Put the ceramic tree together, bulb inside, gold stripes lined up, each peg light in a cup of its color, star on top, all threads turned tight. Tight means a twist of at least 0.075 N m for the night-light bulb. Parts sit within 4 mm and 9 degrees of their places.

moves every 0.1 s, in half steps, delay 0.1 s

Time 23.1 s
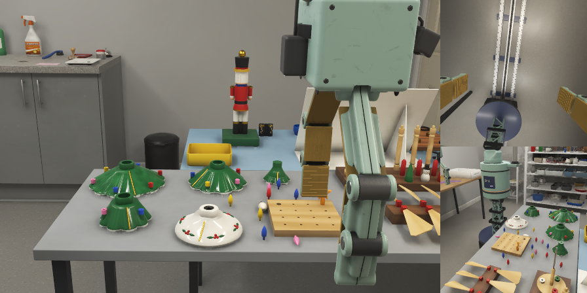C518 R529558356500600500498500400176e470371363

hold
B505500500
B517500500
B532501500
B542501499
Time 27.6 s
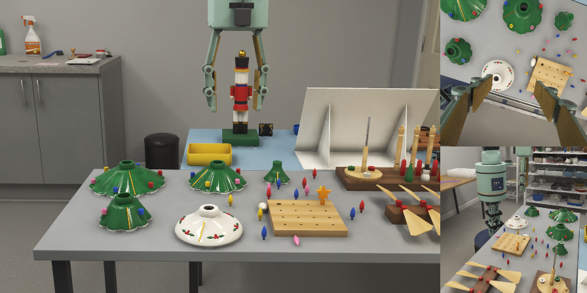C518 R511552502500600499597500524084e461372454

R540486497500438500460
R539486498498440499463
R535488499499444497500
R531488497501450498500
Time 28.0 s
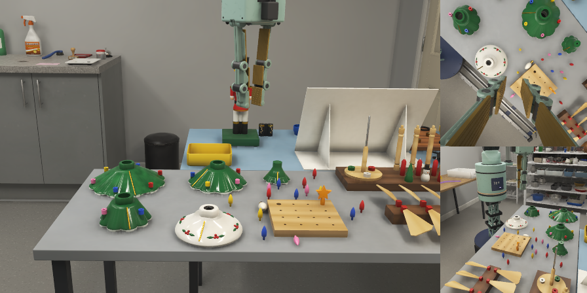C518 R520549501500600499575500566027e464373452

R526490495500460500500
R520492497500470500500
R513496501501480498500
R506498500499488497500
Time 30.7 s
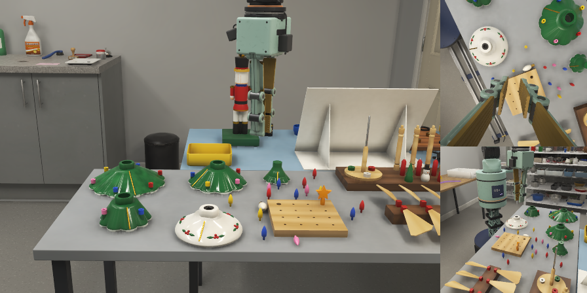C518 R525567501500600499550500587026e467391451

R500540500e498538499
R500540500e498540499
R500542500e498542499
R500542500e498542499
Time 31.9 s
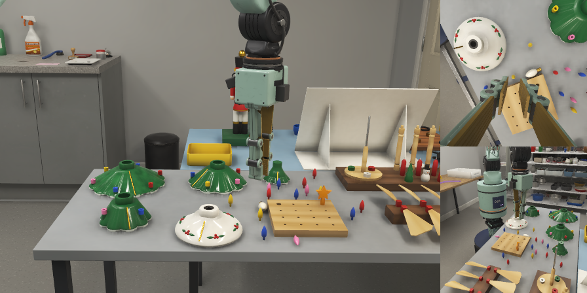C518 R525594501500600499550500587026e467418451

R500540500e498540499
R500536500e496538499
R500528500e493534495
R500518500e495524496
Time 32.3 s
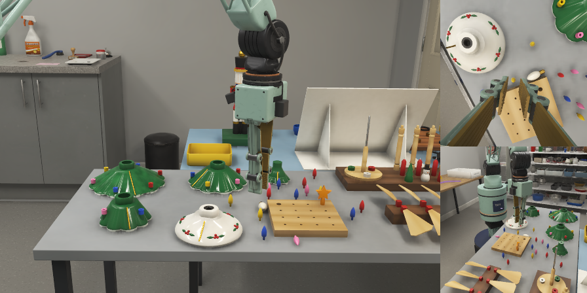C518 R525602501500600499550500587025e467428451

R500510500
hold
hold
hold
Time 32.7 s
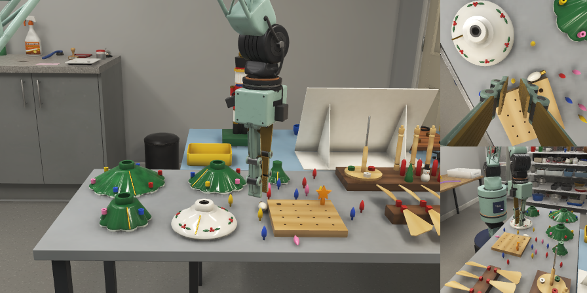C518 R525604501501600500550500587025e466431450

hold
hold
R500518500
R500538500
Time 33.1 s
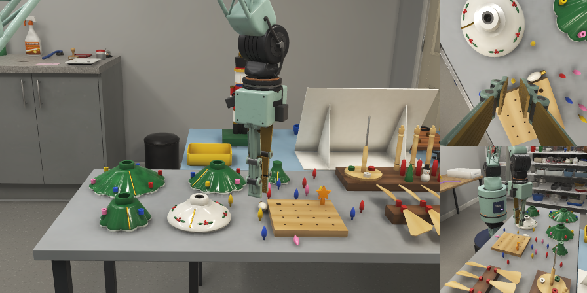C518 R525604501501600500550500587026e466431451

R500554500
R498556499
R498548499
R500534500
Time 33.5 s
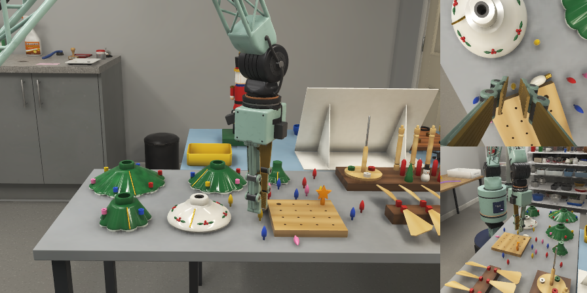C518 R525616501500600499550501587025e471436455

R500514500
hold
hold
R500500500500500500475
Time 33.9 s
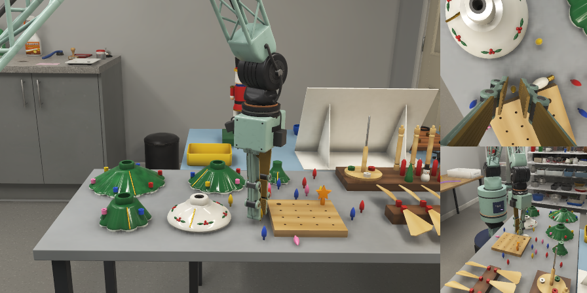C518 R525619501500600499550500587025e473439456

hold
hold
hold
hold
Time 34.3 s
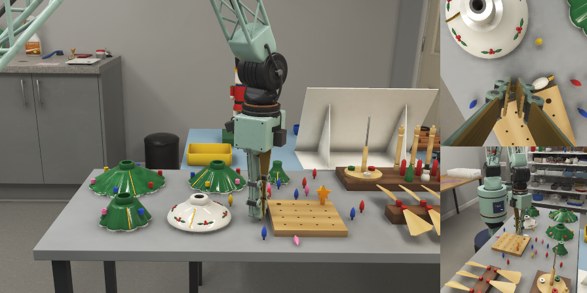C518 R525619501500600499550500587011e473439456

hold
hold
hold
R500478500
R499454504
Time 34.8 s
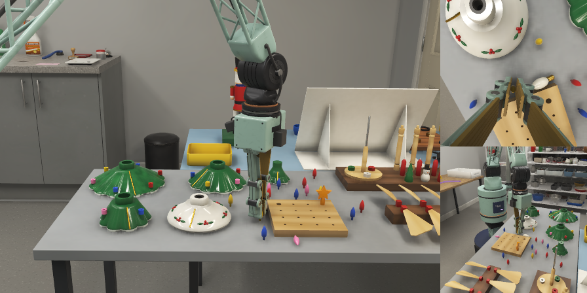C518 R525619501500600499550500587010e473439456

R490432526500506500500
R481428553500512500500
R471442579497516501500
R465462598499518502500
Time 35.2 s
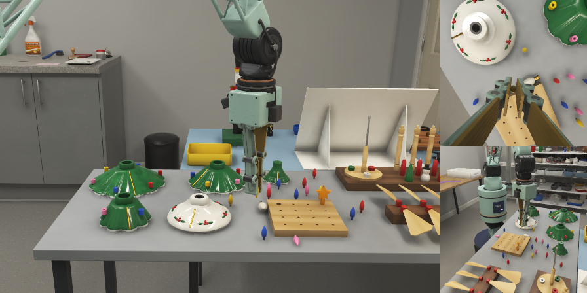C518 R522604509501600500555499583010e465432454

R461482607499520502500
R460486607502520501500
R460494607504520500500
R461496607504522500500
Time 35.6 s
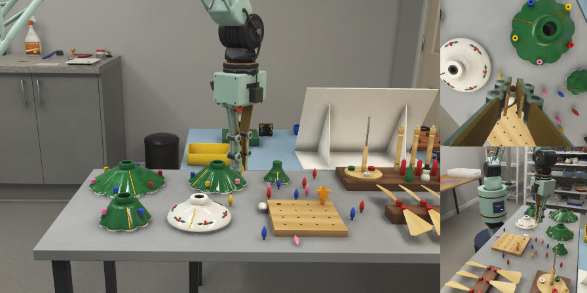C518 R514599532501600498567501574010e458435465

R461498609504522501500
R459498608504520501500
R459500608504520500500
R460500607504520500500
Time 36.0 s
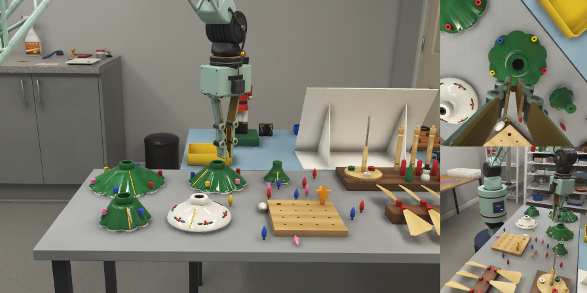C518 R505598555500600498579501562010e452441478

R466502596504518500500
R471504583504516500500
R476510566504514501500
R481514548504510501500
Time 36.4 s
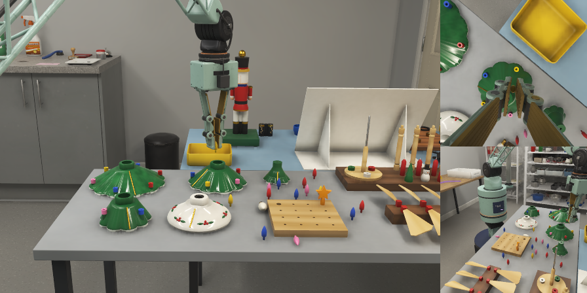C518 R497598575501600498586500550010e448449489

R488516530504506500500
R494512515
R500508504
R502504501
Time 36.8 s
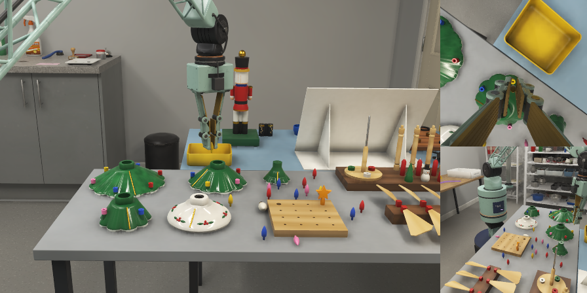C518 R495601581501600499588500547010e447454494

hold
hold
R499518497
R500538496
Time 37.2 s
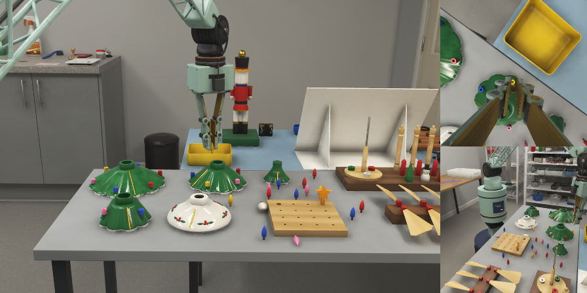C518 R495602581501600500588499547010e447454494

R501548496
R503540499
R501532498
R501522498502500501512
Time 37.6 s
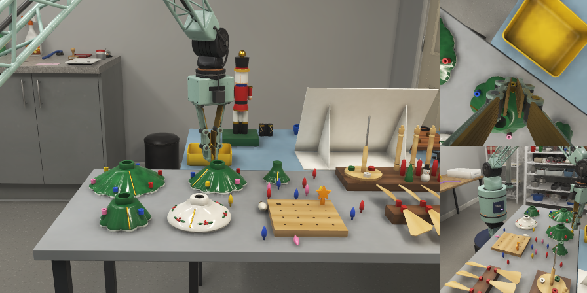C518 R495611581501600499588500547010e449458496

R500510500
hold
hold
hold
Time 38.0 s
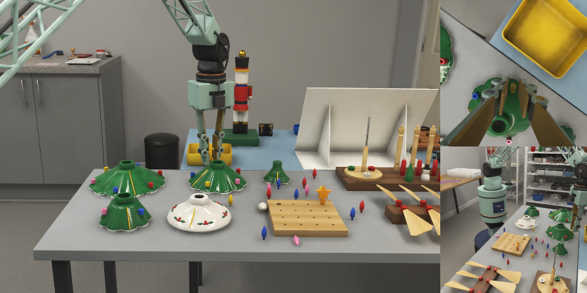C518 R495613581500600500588500547023e449459497

hold
R500478500
R500458496
R506442468500496500503
R514448439498492499500
